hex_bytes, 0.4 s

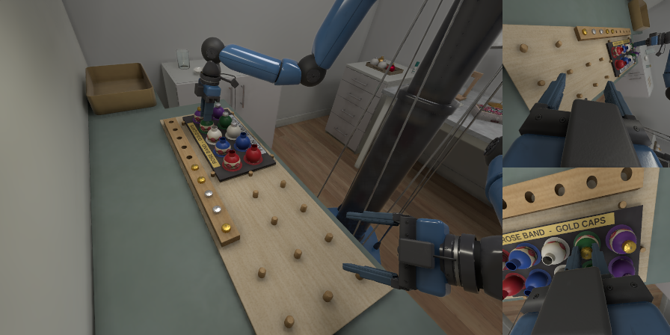R -140 428 760, -16 98 -8, -47 0 88, 23. L 202 345 209, -63 58 51, 13 -57 81, 75. Base. Camera 511, 4 66 75, 100 -7 0

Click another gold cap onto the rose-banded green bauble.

80E7FD7B6800800800FF4800800800800800800341800800800
